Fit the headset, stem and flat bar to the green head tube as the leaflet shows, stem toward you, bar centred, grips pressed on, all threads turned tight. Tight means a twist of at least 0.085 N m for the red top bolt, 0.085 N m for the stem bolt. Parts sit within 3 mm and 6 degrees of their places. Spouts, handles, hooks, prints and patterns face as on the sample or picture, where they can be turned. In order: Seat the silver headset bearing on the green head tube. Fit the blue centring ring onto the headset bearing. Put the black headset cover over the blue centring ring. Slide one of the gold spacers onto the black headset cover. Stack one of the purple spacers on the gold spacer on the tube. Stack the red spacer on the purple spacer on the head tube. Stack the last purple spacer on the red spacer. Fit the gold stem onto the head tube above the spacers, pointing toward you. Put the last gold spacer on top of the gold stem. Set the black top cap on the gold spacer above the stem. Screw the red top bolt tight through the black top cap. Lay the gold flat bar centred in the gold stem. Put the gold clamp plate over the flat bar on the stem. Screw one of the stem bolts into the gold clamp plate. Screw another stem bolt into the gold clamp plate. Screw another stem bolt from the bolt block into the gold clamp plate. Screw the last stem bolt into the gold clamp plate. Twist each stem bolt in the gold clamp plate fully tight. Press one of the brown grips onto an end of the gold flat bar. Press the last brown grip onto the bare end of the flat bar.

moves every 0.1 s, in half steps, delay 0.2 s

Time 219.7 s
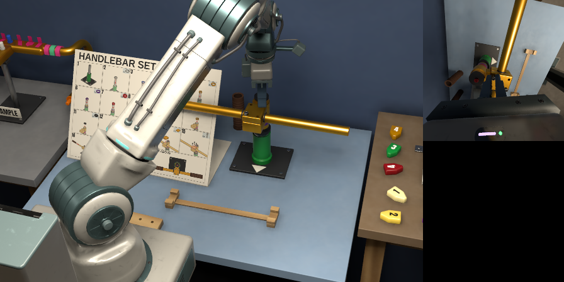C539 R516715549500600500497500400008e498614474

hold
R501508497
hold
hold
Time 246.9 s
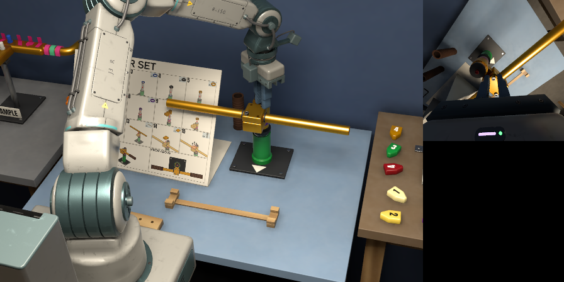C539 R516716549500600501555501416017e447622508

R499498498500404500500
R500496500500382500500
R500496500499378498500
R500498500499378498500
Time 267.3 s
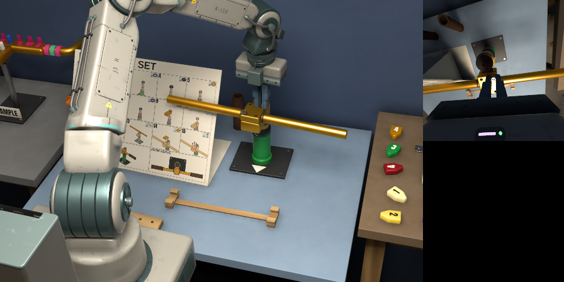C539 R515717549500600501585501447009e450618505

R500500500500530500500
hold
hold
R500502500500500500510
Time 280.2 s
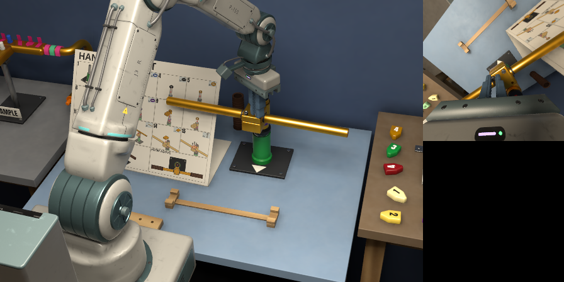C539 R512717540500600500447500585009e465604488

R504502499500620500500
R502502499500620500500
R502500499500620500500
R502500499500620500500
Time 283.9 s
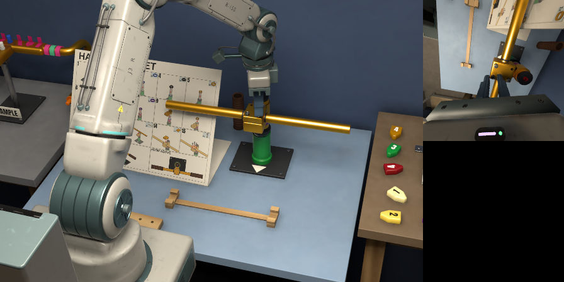C539 R513715540500600500476500597017e465604487

R500502500499380498500
R500502500499378498500
R500500500498378501500e524500483
R500500500498380501500
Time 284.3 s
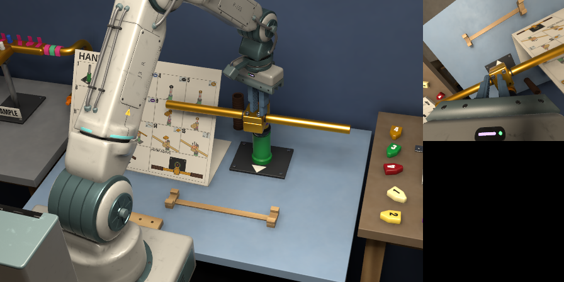C539 R513715540500600500411500545017e471603483

R500500500500380500500
R500500500500380500500
R502500499500380500500
R500502500500380500500
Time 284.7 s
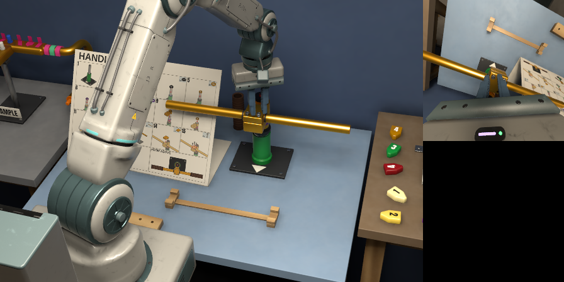C539 R513715540500600500408500461017e477603479

R500502500500380500500
R499502498500380500500
R500502500500380500500
R500502500497380499500
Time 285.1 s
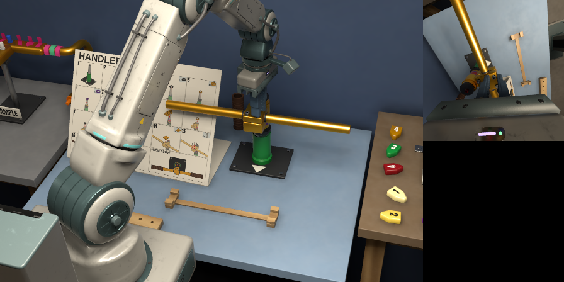C539 R513715540500600500469500405017e484604475

R500502500497380499500
R500502500500380500500
R500504500501380502500
R499504498498388501500e547522476
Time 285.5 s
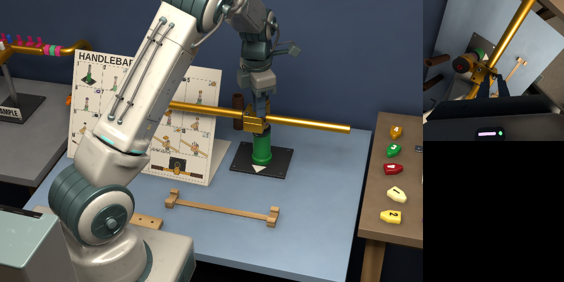C539 R513715540500600499543499410017e488606472

R500502500500428500500
R502502499500472500500
hold
R498500501500500500500
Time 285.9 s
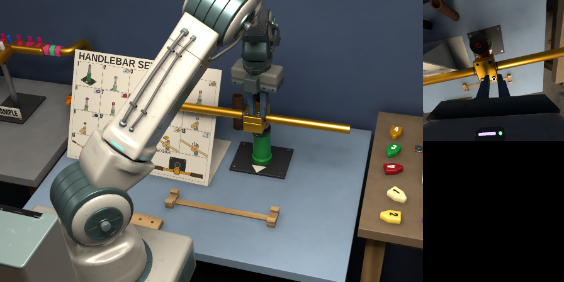C539 R513716540500600500592500461017e496609468

R500500500500500500483
hold
hold
hold
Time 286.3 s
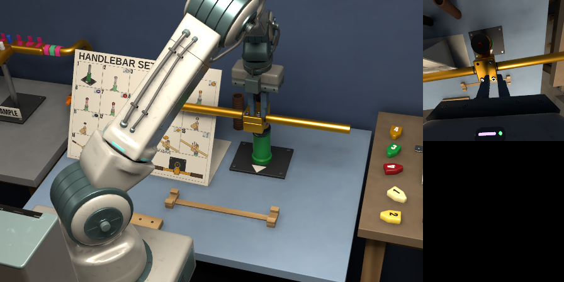C539 R513716540500600500593500464009e497609468

R500500500500508500500
R500500500500548500500
R500500500502592499500
R500500500502616499500
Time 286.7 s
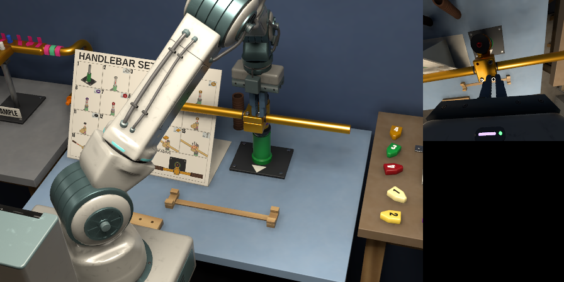C539 R513716540500600500592500462008e497609468

R500500500500620500500
R500500500500620500500
R500500500500620500500
R500500500500620500500
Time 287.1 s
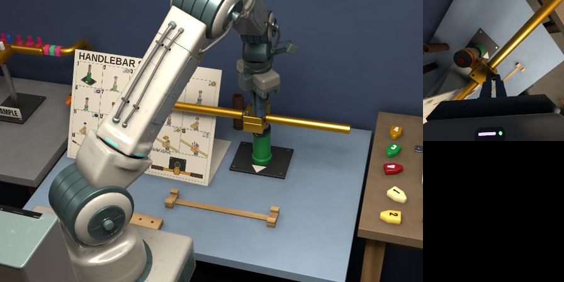C539 R513716540499600500533500405008e489606472

R500500500500620500500
R500500500499620498500
R500500500499620498500
R500500500500620500500
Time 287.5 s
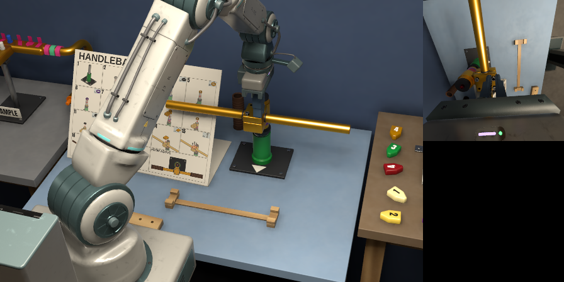C539 R513716540499600500450500414008e482604476

R500500500500620500500
R501500502500622500500
R501500502500620500500
R500500500502620499500
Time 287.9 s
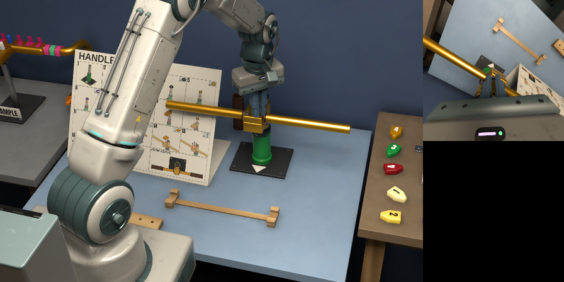C539 R513716540500600500404500471008e477604480

R502500499502620499500
R502500499500620500500
R500500500500620500500
R500500500500620500500
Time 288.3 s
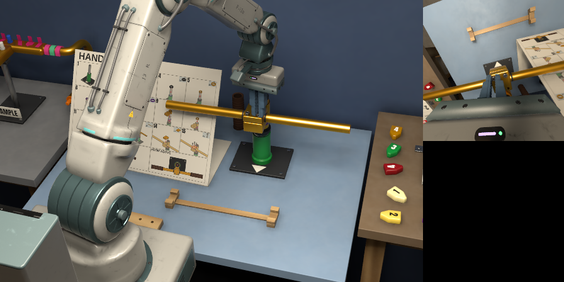C539 R513716540500600500416500554008e471604484

R500500500500620500500
R502500499500620500500
R502500499500620500500
R500500500500620500500
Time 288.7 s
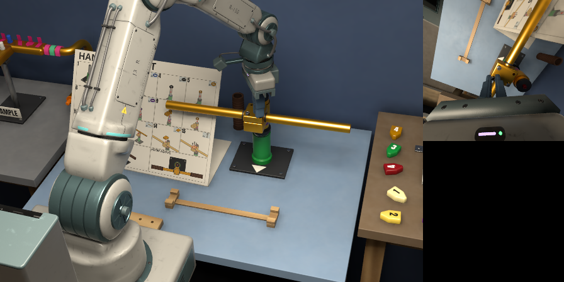C539 R513716540499600501497499600008e463605489

R500500500498622501500
R499500498498620501500
R499500498500620500500
R499500498500620500500
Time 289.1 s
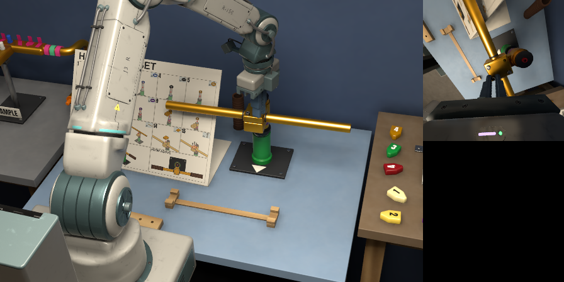C539 R513716540499600500574500567008e457608494

R499500498498620501500
R500500500498620501500
R500500500498620501500
R499500498500620500500
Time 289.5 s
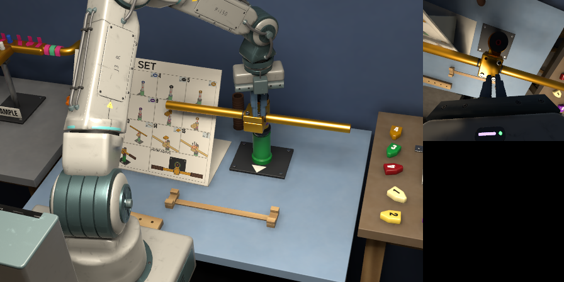C539 R513716540500600500599500488008e450611499

R500500500499612498500
R500500500499574498500
hold
hold
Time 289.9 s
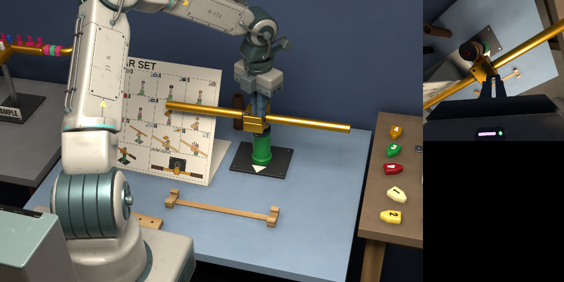C539 R513716540500600500565500424007e445615503

hold
R500500500500500500510
hold
hold
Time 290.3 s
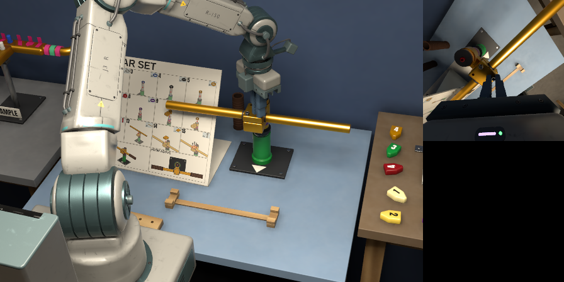C539 R513716540500600500555500417007e444616504

hold
R500498500500474500500
R500498500500428500500
R501496497500394500500
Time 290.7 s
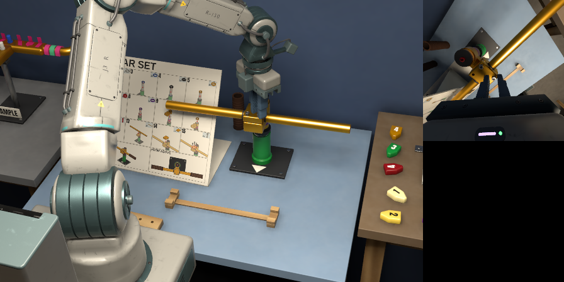C539 R513716540500600500556500417017e444616504

R501496497499382498500
R500498500499380498500
R500500500500380500500
R500500500498380501500
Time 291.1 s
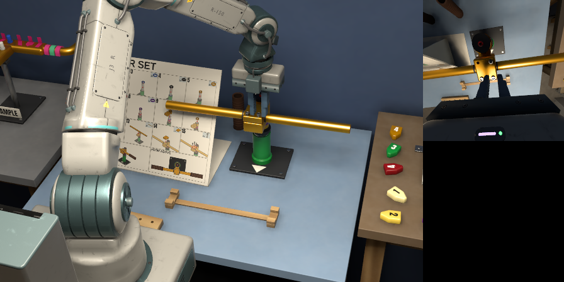C539 R513716540500600500597500477017e449612500

R502498499500380500500
R500498500500378500500
R500500500500380500500
R500500500500380500500
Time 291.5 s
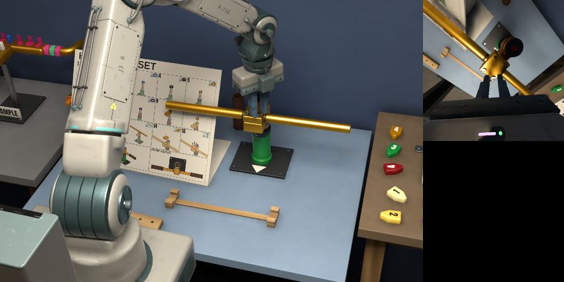C539 R513716540500600500581500558017e456608495

R500500500500380500500
R500500500500380500500
R500500500500380500500
R500500500500380500500
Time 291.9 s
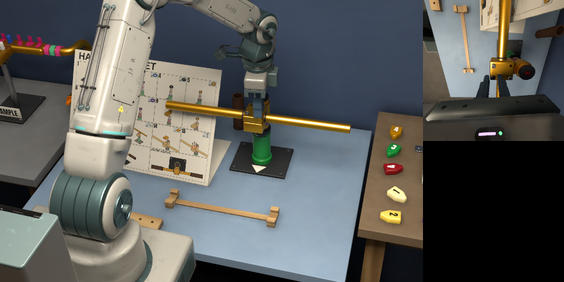C539 R513716540500600500508500600017e462605490

R499500498497380499500
R500500500497380499500
R500500500500380500500
R500500500500380500500
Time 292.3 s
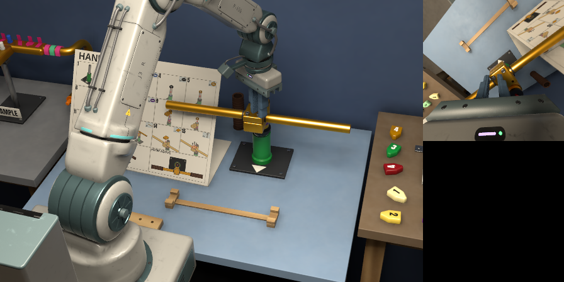C539 R513716540500600500423500563017e470603484

R499500498500380500500
R500500500498380501500
R500500500498380501500
R500500500500380500500
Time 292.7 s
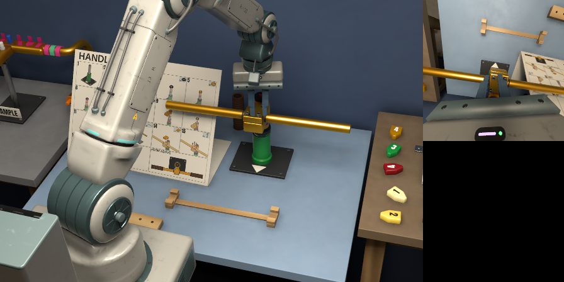C539 R513716540500600500402500482017e477603480

R500500500500380500500
R500500500500380500500
R500500500500380500500
R500500500500378500500
